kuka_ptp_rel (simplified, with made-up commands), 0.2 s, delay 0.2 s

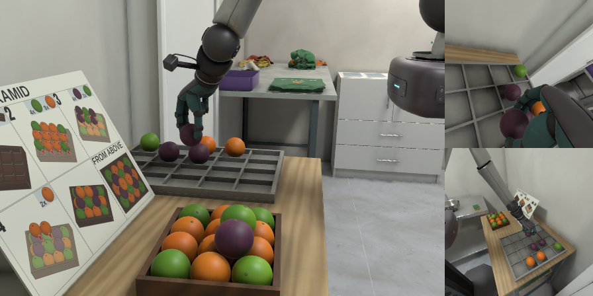R joints 4 49 1 103 90 -27 -51, 575 -94 954, 0 0 -100, 65 -76 0, 47, tips 15 16 124, 24 77 125, 6 78 125, -10 41 57, -22 40 52. Torso joints 830. Base. Camera 306 929 1205, 18 -95 -27, -98 -19 1

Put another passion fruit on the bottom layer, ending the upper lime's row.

PTP_REL {A1 -2.66, A2 -1.12, A3 0.78, A4 2.52, A5 -0.20, A6 -1.95, A7 3.16}
GRIP(31.6)
SET_ring({ring_x 0.1, ring_y 1.1, ring_z -0.9})
SET_little({little_x -0.6, little_y 1.7, little_z -1.6})
